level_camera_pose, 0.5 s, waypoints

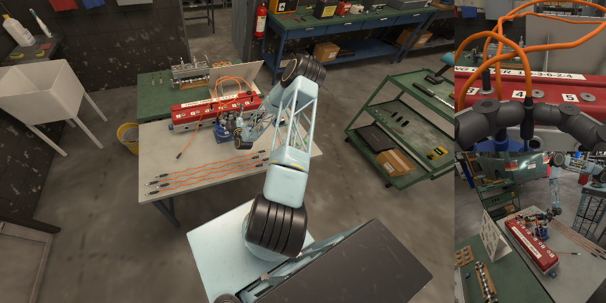R 6 788 892, -31 4 95, 95 -1 31, 7, tips 0 -18 157, 30 94 176, 0 12 160, -30 95 176. Base. Camera 975, 0 81 59, 100 0 0
R502697473469504595595499531007t500500500i500500500m500500500r500500500 B500500500

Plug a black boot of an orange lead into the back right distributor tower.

R502701473469504595595499531000t500518489i500500499m500470478
